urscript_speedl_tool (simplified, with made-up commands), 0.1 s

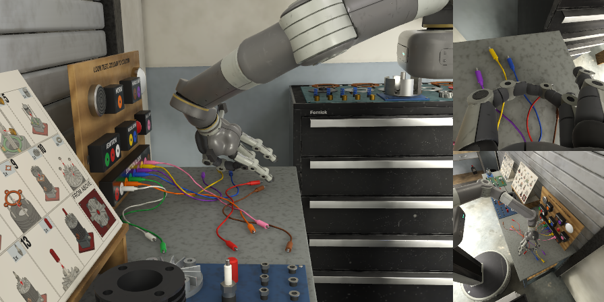R 15 370 1290, 34 75 57, 91 -12 -39, 0, tips 0 -12 159, 30 95 176, 0 4 156, -30 95 176. Base. Camera 411, -1 24 97, 100 3 0

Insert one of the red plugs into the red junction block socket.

speedl(in_tool([-0.018, 0.020, -0.026, -0.03, 0.00, 0.03]), a=5)
rq_move(254)
set_thumb([0.000, -0.027, 0.019])
set_index([0.000, 0.031, -0.016])
set_middle([0.000, 0.037, 0.035])
set_ring([0.000, 0.027, -0.008])
set_base([0.000, 0.000, 0.00])
